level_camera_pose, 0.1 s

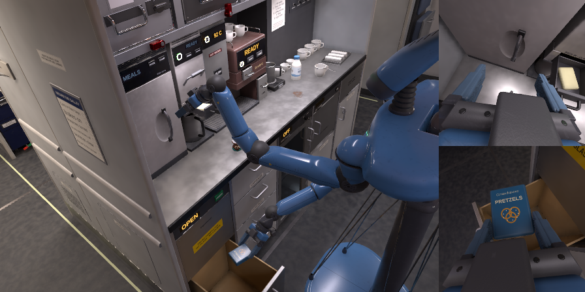R -7 1341 933, -63 67 -39, -52 0 85, 74. L -212 684 1194, -65 64 40, 53 0 85, 94. Camera 2016, -6 60 80, 99 10 0
R498835483437567461448500585074 L447671548435564540553500585094

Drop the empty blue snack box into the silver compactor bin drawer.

R498836483437567461448500585072 L447672548
